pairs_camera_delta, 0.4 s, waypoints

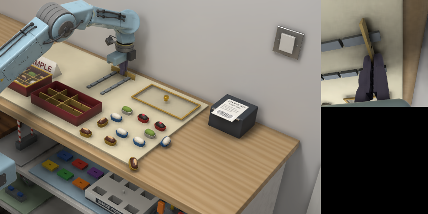R -137 -135 1948, -8 84 53, 58 -40 71, 2. Camera 1850, 8 -84 -54

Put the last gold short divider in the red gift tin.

position x=-3 y=-30 z=-33 rotation rx=+0.9 ry=-5.2 rz=-3.0 grip=-2
